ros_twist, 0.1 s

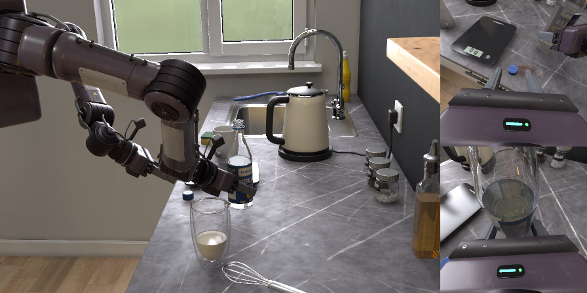R 573 -253 61, 85 -3 -53, -3 -100 1, 65. L 464 -78 78, 75 -31 -59, -39 -92 0, 50. Camera -281 -1250 621, 59 74 -32, 78 -63 -4

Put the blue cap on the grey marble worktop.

right_twist: {linear: {x: 0.022, y: -0.184, z: 0.001}, angular: {x: -0.02, y: -0.03, z: -0.67}}
right_gripper: {position: 0.055}
left_twist: {linear: {x: -0.110, y: 0.042, z: 0.118}, angular: {x: 0.00, y: 0.00, z: 0.00}}
left_gripper: {position: 0.050}
